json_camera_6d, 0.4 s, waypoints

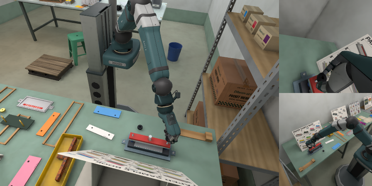R 128 196 717, -7 72 69, 36 66 -66, 11, tips 15 28 124, 15 65 125, 6 44 63. Base. Camera 740, 7 -73 -68
{"arm": {"position": [0.128, 0.196, 0.717], "rotation": [0.929, -0.200, 0.310, 0.362, 0.663, -0.655], "gripper": 0.011, "thumb": [0.015, 0.028, 0.124], "index": [0.015, 0.065, 0.125], "middle": [0.006, 0.044, 0.063]}, "base": [0.000, 0.000, 0.000]}

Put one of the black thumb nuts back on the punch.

{"arm": {"position": [0.127, 0.205, 0.722], "rotation": [0.929, -0.200, 0.310, 0.362, 0.658, -0.660], "gripper": 0.000, "thumb": [0.016, 0.040, 0.121], "index": [0.017, 0.052, 0.122], "middle": [0.006, 0.044, 0.063]}, "base": [0.000, 0.000, 0.000]}
